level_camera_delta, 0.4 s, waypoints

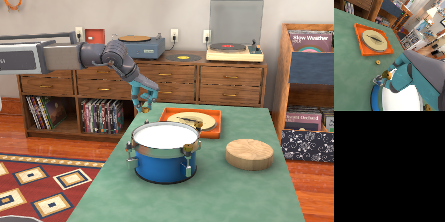R -74 416 1153, -1 100 0, 86 0 51, 5, tips 15 28 122, 16 63 122, 7 33 70, -8 28 64, -17 31 56. Base. Camera 592, 0 35 94, 100 0 0

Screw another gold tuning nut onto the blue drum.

R503509501500500500495t501516495i502485496m500500500r500500499l500500501 B500500500
